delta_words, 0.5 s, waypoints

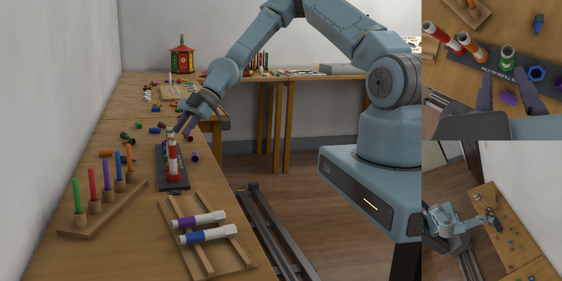R -66 265 910, -54 71 -45, -64 0 77, 31. Base. Camera 361, 0 30 95, 100 0 0

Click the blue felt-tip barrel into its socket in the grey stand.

R right 50 up 30 near 65 tipaway 18 cw 6 tipright 24 B500500500
